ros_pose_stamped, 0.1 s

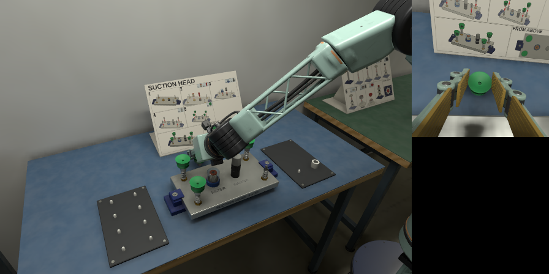R 792 -634 62, -10 -72 -69, -99 14 0, 48. Base. Camera 1161 93 707, -39 -72 -57, -88 47 1
pose: {position: {x: 0.7916, y: -0.6339, z: 0.0625}, orientation: {x: 0.602, y: -0.694, z: 0.259, w: 0.298}}
gripper: {position: 0.0482}
base: {forward: 0.0000, left: 0.0000, turn_left: 0.000}

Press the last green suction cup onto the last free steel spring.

pose: {position: {x: 0.7911, y: -0.6329, z: 0.0785}, orientation: {x: 0.602, y: -0.694, z: 0.259, w: 0.298}}
gripper: {position: 0.0339}
base: {forward: 0.0001, left: 0.0000, turn_left: 0.000}
